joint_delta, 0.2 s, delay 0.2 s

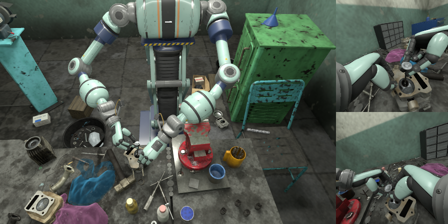R joints 24 48 -41 103 37 -24 73, 589 -167 144, 25 74 -62, 97 -21 14, 0, tips 15 36 124, 17 51 126, 6 43 68, -10 38 60. L joints 67 8 -92 64 59 -21 43, 628 -144 105, -3 -46 -89, -85 48 -22, 7, tips 15 -31 124, 15 -63 125, 7 -44 74, -10 -40 66. Torso joints 443. Camera 1064 -51 915, -65 3 -76, 5 100 0

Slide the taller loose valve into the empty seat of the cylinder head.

R502495492478505522486500t501506498i501496499m500500501r500500500 L499500497496502502496506t495505501i499499501m500500499r500500500
